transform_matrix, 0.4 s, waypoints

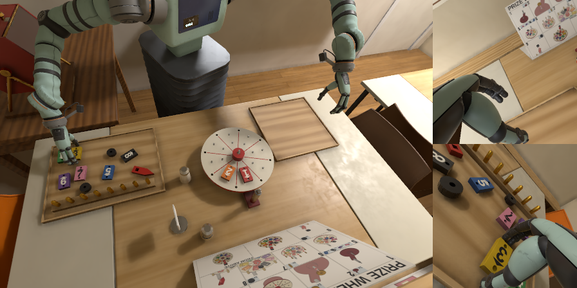R 162 -609 22, 0 0 -100, 91 -41 0, 65, tips 13 1 105, 18 78 105, 3 78 105. L 622 192 192, -7 -29 -96, -97 25 -1, 58, tips 13 -4 105, 18 -75 105, 4 -75 105. Base. Camera 765 -479 706, -40 39 -83, 62 78 7
right matrix: 0.409 0.912 -0.001 0.162 0.912 -0.409 0.003 -0.609 0.002 -0.002 -1.000 0.022; gripper: 0.065; thumb: 0.013 0.001 0.105; index: 0.018 0.078 0.105; middle: 0.003 0.078 0.105
left matrix: -0.244 -0.968 -0.066 0.622 -0.924 0.253 -0.286 0.192 0.293 -0.009 -0.956 0.192; gripper: 0.058; thumb: 0.013 -0.004 0.105; index: 0.018 -0.075 0.105; middle: 0.004 -0.075 0.105
base: 0.000 0.000 0.000

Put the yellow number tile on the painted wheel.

right matrix: 0.404 0.915 0.002 0.161 0.915 -0.404 -0.001 -0.610 0.000 0.003 -1.000 0.023; gripper: 0.050; thumb: 0.013 0.007 0.105; index: 0.018 0.069 0.105; middle: 0.003 0.069 0.105
left matrix: -0.244 -0.968 -0.066 0.623 -0.924 0.253 -0.286 0.192 0.293 -0.009 -0.956 0.192; middle: 0.004 -0.074 0.105
base: 0.000 -0.001 0.001
